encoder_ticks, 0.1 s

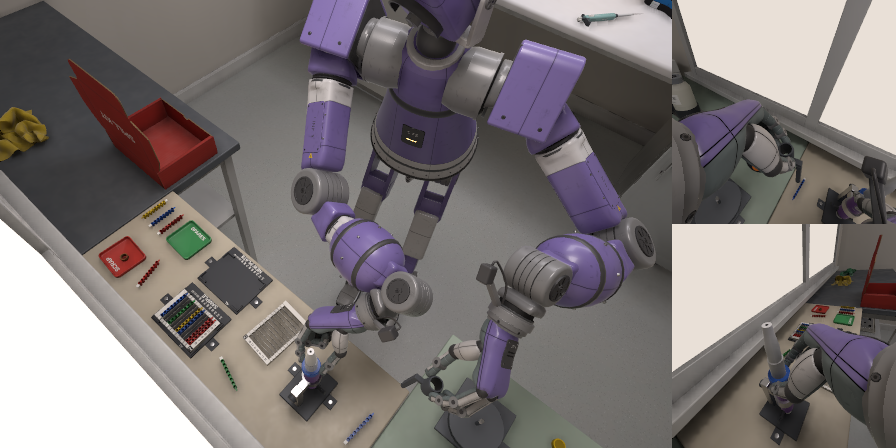R joints 69 -10 -59 70 -17 -115 146, 571 27 963, 64 0 -77, 0 -100 0, 15, tips 17 26 124, 14 69 125, 6 45 63, -10 43 56. L joints 50 55 -21 122 41 -71 87, 540 225 1078, 36 -55 -75, -84 -54 0, 20, tips 15 -29 124, 21 -64 125, 4 -64 125, -12 -60 122. Torso joints 477. Base. Camera 751 128 1737, -51 -22 -83, -45 89 4
2830,1930,1375,2845,1852,739,3709,15,17,26,124,14,69,125,6,45,63,-10,43,56,2612,2674,1812,3435,2517,1246,3042,20,15,-29,124,21,-64,125,4,-64,125,-12,-60,122,477,0,0,2048

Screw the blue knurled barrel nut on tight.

2832,1930,1379,2839,1855,744,3707,0,21,53,115,19,44,117,6,45,62,-10,44,56,2613,2673,1811,3433,2516,1246,3042,5,15,-39,122,21,-57,123,4,-62,124,-12,-60,122,478,0,0,2048
